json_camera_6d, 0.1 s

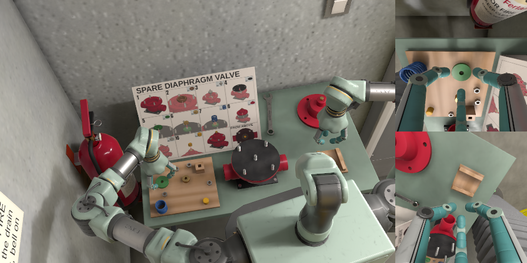R 426 22 1335, 10 57 82, 1 82 -57, 21, tips 0 -19 146, 16 9 146, -16 9 146. L -135 162 1434, 10 56 82, -61 -62 50, 50, tips 0 34 146, 29 -16 147, -29 -16 147. Camera 1307, -10 -56 -82
{"right": {"position": [0.426, 0.022, 1.335], "rotation": [0.995, -0.067, -0.071, 0.014, 0.821, -0.571], "gripper": 0.021, "thumb": [0.000, -0.019, 0.146], "index": [0.016, 0.009, 0.146], "middle": [-0.016, 0.009, 0.146]}, "left": {"position": [-0.135, 0.162, 1.434], "rotation": [-0.785, 0.551, -0.282, -0.611, -0.616, 0.497], "gripper": 0.050, "thumb": [0.000, 0.034, 0.146], "index": [0.029, -0.016, 0.147], "middle": [-0.029, -0.016, 0.147]}}

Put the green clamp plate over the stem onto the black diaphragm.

{"right": {"position": [0.430, -0.002, 1.351], "rotation": [0.993, 0.007, -0.122, -0.075, 0.823, -0.563], "gripper": 0.048, "thumb": [0.000, -0.032, 0.146], "index": [0.028, 0.017, 0.146], "middle": [-0.029, 0.016, 0.146]}, "left": {"position": [-0.130, 0.172, 1.450], "rotation": [-0.785, 0.551, -0.282, -0.611, -0.616, 0.497], "gripper": 0.050, "thumb": [0.000, 0.034, 0.146], "index": [0.029, -0.016, 0.147], "middle": [-0.028, -0.016, 0.147]}}
